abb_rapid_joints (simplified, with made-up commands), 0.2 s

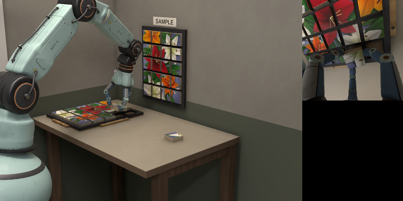R joints -14 33 83 10 61 53, 493 173 59, -16 16 -97, 69 -69 -23, 56, tips 0 -35 146, 31 18 146, -32 18 146. Torso joints 208. Base. Camera -568 -1231 542, 64 72 -26, 75 -67 -1
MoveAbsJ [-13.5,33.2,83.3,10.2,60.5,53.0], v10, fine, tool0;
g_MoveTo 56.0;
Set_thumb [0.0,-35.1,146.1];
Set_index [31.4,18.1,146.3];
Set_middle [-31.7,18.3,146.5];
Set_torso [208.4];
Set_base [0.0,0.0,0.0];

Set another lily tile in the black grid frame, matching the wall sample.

MoveAbsJ [-13.5,33.2,83.4,10.2,60.5,52.9], v10, fine, tool0;
g_MoveTo 41.5;
Set_thumb [0.0,-29.4,144.5];
Set_index [25.3,13.4,144.4];
Set_middle [-24.6,13.7,144.5];
